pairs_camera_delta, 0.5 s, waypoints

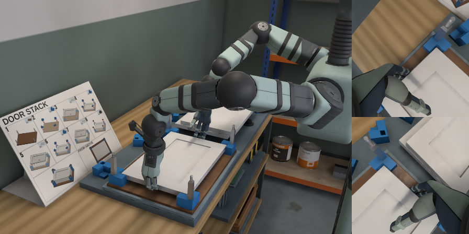R 69 61 1389, -46 84 -27, 30 44 84, 81, tips 12 -10 103, 18 87 105, 3 89 105, -11 88 103. L -67 170 1133, 20 34 92, 30 -91 27, 81, tips 13 11 103, 18 -87 105, 3 -89 105, -11 -89 103. Base. Camera 716, 3 -91 -41

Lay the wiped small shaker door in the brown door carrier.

R: position x=-6 y=+6 z=-15 rotation rx=-2.9 ry=-0.7 rz=+1.3 grip=-10 thumb thumb_x=+0 thumb_y=+1 thumb_z=+0 index index_x=+0 index_y=+5 index_z=-2 middle middle_x=-1 middle_y=-25 middle_z=+1 ring ring_x=-1 ring_y=-9 ring_z=+2 | L: position x=+6 y=-4 z=+13 rotation rx=+2.1 ry=+0.7 rz=-1.1 grip=-9 thumb thumb_x=+0 thumb_y=+0 thumb_z=+0 index index_x=-1 index_y=+0 index_z=-1 middle middle_x=+1 middle_y=+27 middle_z=+1 ring ring_x=+0 ring_y=+8 ring_z=+2 | base forward=+0 left=+0 turn_left=+0.0
